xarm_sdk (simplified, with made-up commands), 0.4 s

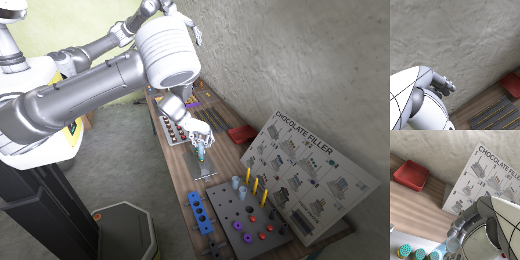R 581 -113 153, 0 0 -100, 96 -30 0, 22, tips 15 31 134, 26 69 135, 6 69 135, -11 47 60. L 657 251 472, 0 0 -100, -100 0 0, 104, tips 9 10 133, 25 -112 135, 6 -113 135, -11 -113 131. Base. Camera 371 -698 697, 24 76 -60, 94 -33 -4
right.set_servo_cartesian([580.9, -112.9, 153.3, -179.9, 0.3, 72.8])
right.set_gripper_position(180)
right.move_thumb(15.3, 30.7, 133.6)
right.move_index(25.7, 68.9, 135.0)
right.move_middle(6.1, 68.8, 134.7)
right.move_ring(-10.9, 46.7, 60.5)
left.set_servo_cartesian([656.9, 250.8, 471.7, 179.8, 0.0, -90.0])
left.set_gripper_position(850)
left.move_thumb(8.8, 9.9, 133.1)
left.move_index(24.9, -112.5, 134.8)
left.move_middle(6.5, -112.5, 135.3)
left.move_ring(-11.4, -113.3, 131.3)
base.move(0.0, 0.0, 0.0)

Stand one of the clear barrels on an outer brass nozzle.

right.set_servo_cartesian([581.0, -112.9, 151.6, -180.1, 0.2, 72.8])
right.set_gripper_position(57)
right.move_thumb(14.3, 42.8, 130.6)
right.move_index(24.6, 62.3, 133.1)
right.move_middle(6.7, 62.4, 132.0)
right.move_ring(-10.9, 46.8, 60.5)
left.set_servo_cartesian([656.0, 250.8, 472.2, 179.8, 0.0, -90.0])
